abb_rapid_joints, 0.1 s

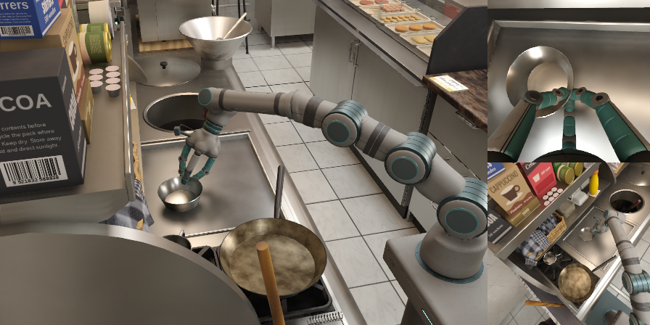R joints 44 59 4 38 33 67 59, 667 -506 912, 52 20 -83, -29 -88 -39, 0, tips 0 -11 178, 6 5 178, -8 6 177. Camera 755 765 1840, -18 -81 -57, -98 22 0
MoveAbsJ [44.0,59.4,3.7,37.6,33.2,67.1,59.5], vmax, fine, tool0;
g_MoveTo 0.0;
Set_thumb [0.0,-10.9,178.1];
Set_index [5.6,4.7,177.6];
Set_middle [-7.9,6.2,177.3];

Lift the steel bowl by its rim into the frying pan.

MoveAbsJ [44.0,58.8,3.2,37.3,32.9,68.2,60.3], vmax, fine, tool0;
g_MoveTo 16.4;
Set_thumb [0.0,11.9,163.3];
Set_index [-18.7,-12.3,156.5];
Set_middle [17.2,-9.9,157.0];
